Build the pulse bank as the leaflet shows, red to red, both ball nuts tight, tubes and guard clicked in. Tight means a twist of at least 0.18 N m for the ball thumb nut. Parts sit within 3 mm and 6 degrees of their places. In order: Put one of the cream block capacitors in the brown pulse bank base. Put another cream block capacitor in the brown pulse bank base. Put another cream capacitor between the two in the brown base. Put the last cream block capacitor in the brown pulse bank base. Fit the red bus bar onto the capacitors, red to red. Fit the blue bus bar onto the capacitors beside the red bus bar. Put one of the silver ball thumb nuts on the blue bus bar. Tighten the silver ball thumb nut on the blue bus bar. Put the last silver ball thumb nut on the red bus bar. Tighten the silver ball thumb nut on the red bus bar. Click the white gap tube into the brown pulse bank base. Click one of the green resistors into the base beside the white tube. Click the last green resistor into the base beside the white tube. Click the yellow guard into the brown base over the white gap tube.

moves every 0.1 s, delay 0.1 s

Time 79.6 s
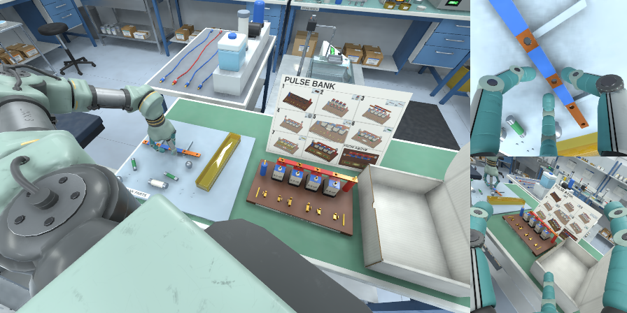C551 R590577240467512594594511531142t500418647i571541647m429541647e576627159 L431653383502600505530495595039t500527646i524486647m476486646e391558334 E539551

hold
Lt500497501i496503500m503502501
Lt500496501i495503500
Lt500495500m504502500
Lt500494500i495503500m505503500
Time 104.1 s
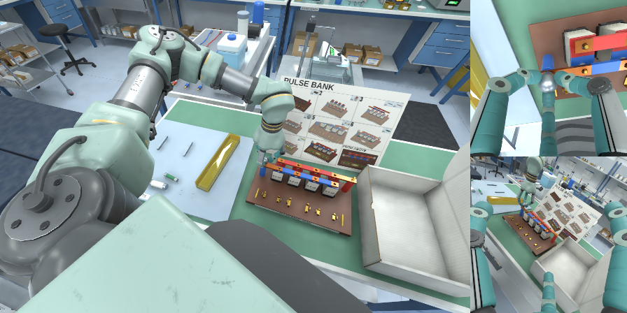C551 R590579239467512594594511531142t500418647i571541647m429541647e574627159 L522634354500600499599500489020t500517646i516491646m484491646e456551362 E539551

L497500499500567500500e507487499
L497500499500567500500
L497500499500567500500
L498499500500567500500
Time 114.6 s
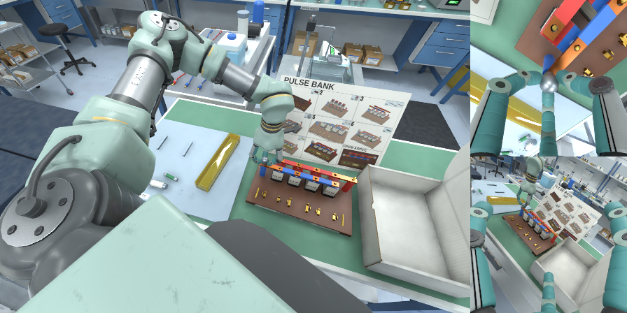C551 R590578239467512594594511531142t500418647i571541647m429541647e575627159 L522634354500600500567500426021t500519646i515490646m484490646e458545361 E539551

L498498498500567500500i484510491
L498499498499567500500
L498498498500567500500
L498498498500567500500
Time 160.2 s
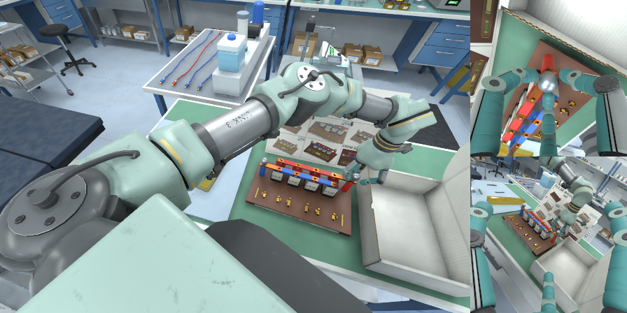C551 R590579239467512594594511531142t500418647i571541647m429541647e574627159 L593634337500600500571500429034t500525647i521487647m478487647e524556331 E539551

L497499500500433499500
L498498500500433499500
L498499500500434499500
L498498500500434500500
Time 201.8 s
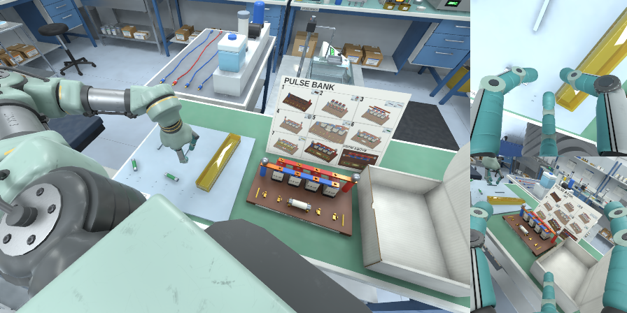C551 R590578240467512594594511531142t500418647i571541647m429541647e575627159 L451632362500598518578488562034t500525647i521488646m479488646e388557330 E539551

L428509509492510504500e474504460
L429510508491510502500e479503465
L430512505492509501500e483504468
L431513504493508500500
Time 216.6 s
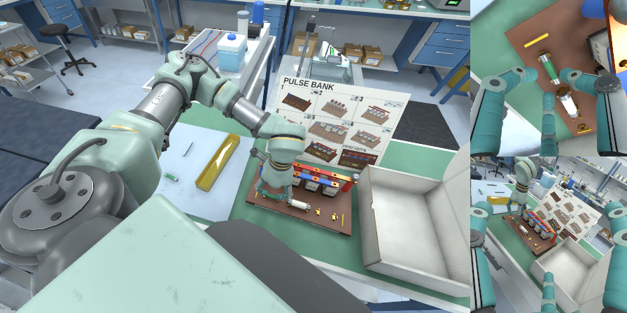C551 R590579239467512594594511531142t500418647i571541647m429541647e574627159 L526641330502600501529498596034t500525646i522488647m478488646e465562361 E539551

L442476536512504494500e424477496
L435487535513504496500e422486489
L431496531512505499500e421493483
L429501527510505502500e425499476
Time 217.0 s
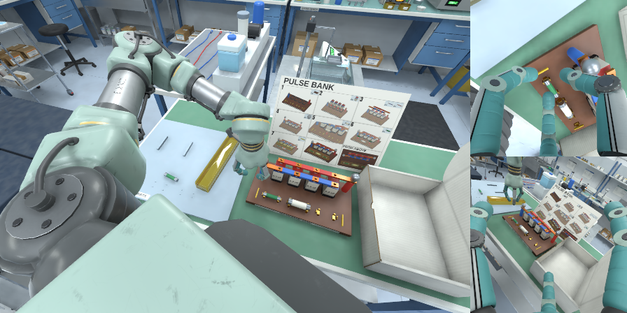C551 R590579239467512594594511531142t500418647i571541647m429541647e574627159 L508631342510598514532483593034t500525646i522488647m478488646e440553361 E539551

L428505522506505505500e427501471
L427510516502504507500e431505467
L426512511496504508500
L426514507492504508500
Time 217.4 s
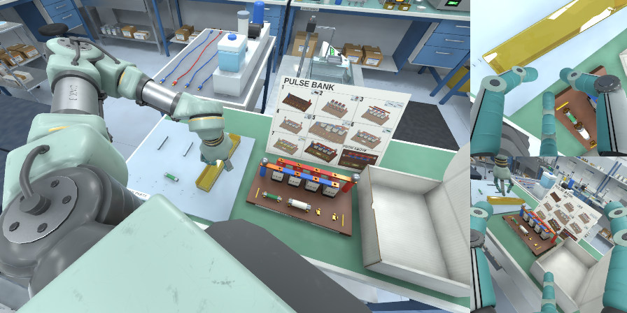C551 R590579239467512594594511531142t500418647i571541647m429541647e575627159 L482633352507597522539477589034t500525646i522488647m478488646e412553351 E539551

L427516502489505506500
L429517498488505505500
L436516494489504503500e459512453
L445515492491503501500
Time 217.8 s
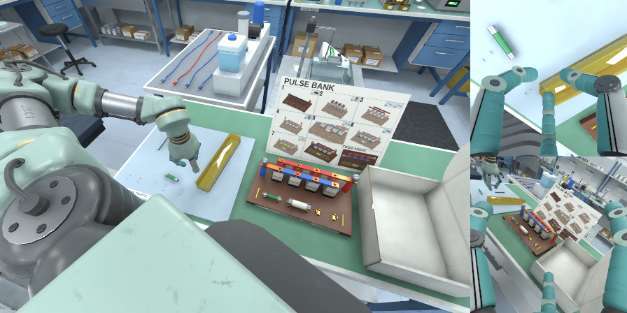C551 R590579239467512594594511531142t500418647i571541647m429541647e575627159 L456639353501599510545491589034t500525646i522488647m478488646e391557334 E539551

L457513492494502500500
L468511493496502500500
L482507495
L492503498
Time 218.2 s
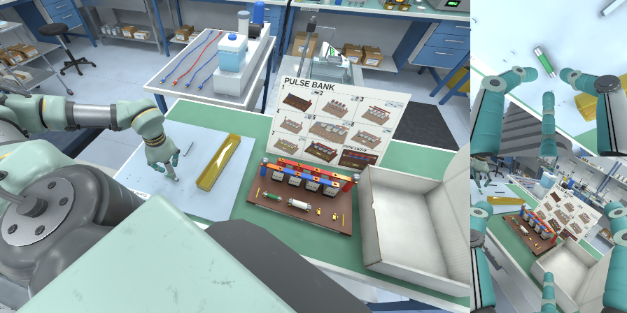C551 R590578240467512594594511531142t500418647i571541647m429541647e575627159 L439644351500600501548499588034t500525646i522488647m478488646e381560320 E539551

hold
hold
hold
hold
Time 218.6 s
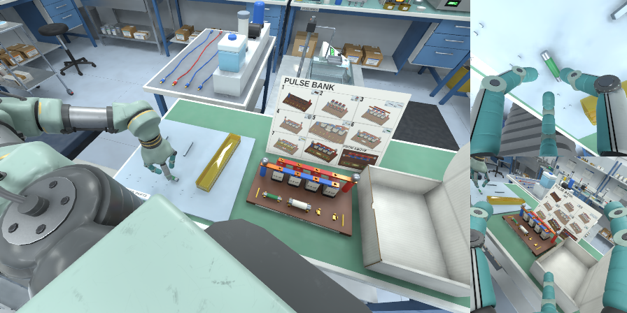C551 R590579240467512594594511531142t500418647i571541647m429541647e575627159 L437645351500600500548500588034t500525646i522488647m478488646e380560319 E539551

hold
L501498498
hold
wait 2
L500505499
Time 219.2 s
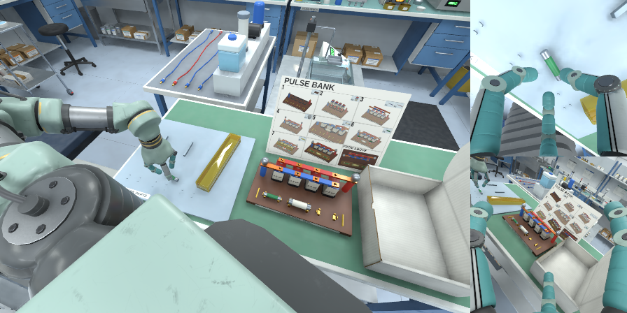C551 R590579240467512594594511531142t500418647i571541647m429541647e575627159 L437645350500600500548500588034t500525646i522488647m478488646e380560319 E539551

L500511499e505497508
L500517499e508494513
L500519500499500500500e509495514
L500517499e508497512
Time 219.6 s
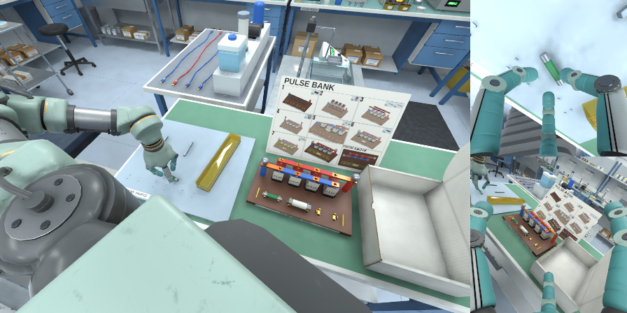C551 R590579240467512594594511531142t500418647i571541647m429541647e575627159 L437649351500600500548500587034t500525646i522488647m478488646e381559321 E539551

L500513499
L500509498
L500506499
hold
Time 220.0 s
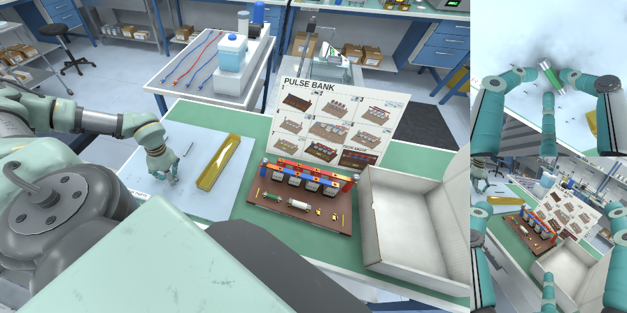C551 R590579240467512594594511531142t500418647i571541647m429541647e575627159 L437655350500600499548501588034t500525646i522488647m478488646e384558325 E539551

hold
hold
Lt500496500i495503499m504502500
hold
Lt500496500i495503500m504502500
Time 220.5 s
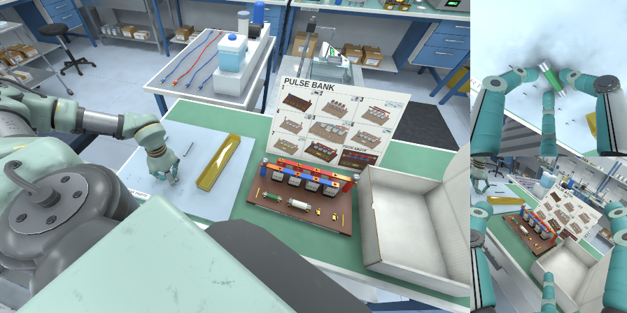C551 R590579240467512594594511531142t500418647i571541647m429541647e575627159 L437655351500600499548501588030t500523646i520489647m480488647e384558326 E539551

Lt500496500i496502500m504503500
Lt500496500i496502500m504503500
Lt500496500i495502500m504503500
Lt500501500i496503500m504502500
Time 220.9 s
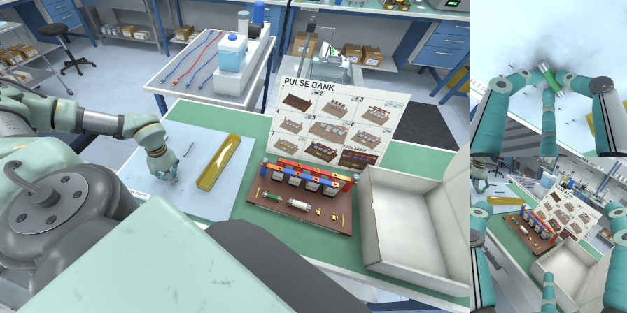C551 R590579240467512594594511531142t500418647i571541647m429541647e575627159 L437655351500600499548501588020t500519647i515491647m484491647e384558326 E539551

Lt500501500i495503500m505503500
Li495504500m505503500
Li495503500m505503500
Li494504499m506503499
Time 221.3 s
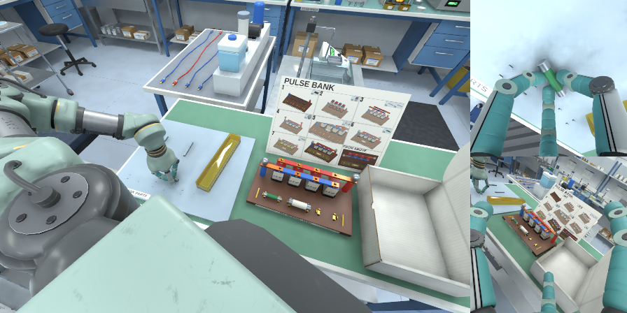C551 R590579240467512594594511531142t500418647i571541647m429541647e575627159 L437655351500600499548501588015t500520647i511493648m488493647e384558326 E539551

Li493504499m506504499
Lm506504499
Lt500492497i490506494m509506495
Lt500477488i475516478m525515479
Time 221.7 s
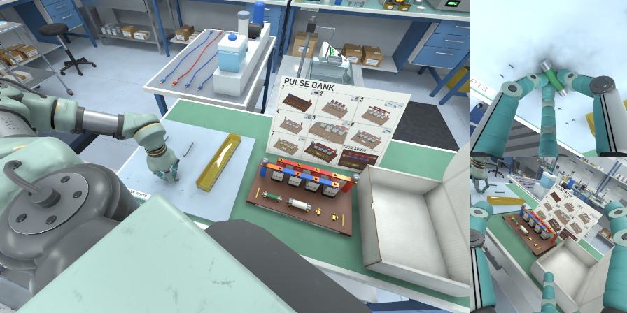C551 R590579240467512594594511531142t500418647i571541647m429541647e575627159 L437655351500600499548501588010t500522647i507495648m493495648e384558326 E539551

Lt500465477i463522460m536521461
Lt500462474i461523454m538522455
hold
Lt500464475m537522457
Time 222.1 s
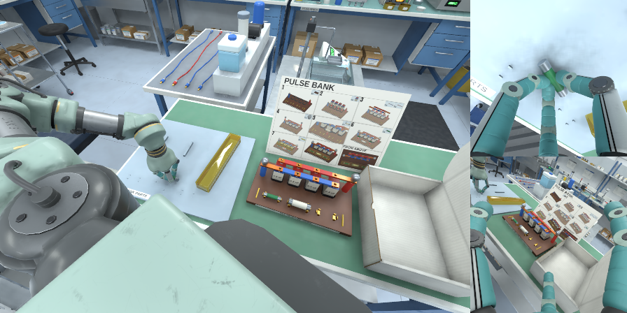C551 R590579240467512594594511531142t500418647i571541647m429541647e575627159 L437655351500600499548501588004t500519646i504496646m495497645e384558326 E539551

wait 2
L501488499
L504478498
L515470494
L529469490501499500500
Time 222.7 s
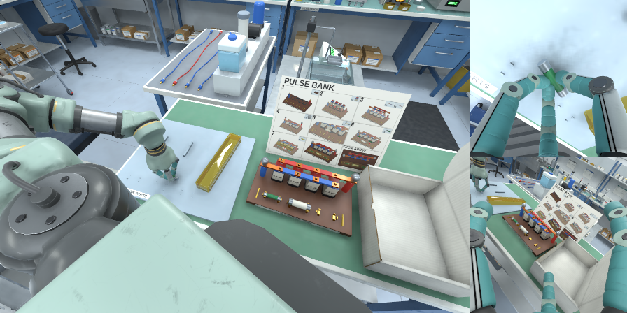C551 R590579240467512594594511531142t500418647i571541647m429541647e575627159 L438652350500600499548501588004t500518646i504496646m495497645e383558324 E539551

L547472486
L559476484500498500500
L566481481
L568484480499498499500
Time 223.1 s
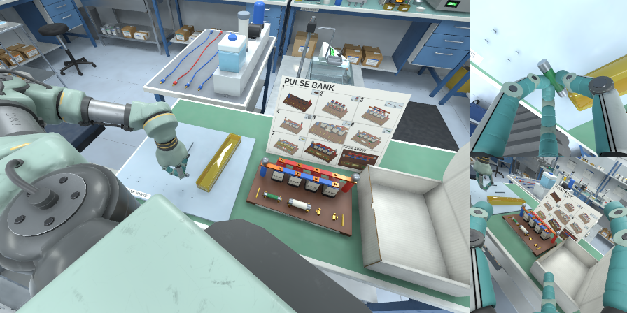C551 R590579240467512594594511531142t500418647i571541647m429541647e575627159 L452642347500600500547500588004t500518646i504496646m495497645e389557332 E539551

L569488478500498499500
L570490478500498499500
L570492478500498499500
L570494479499497500500e583504536
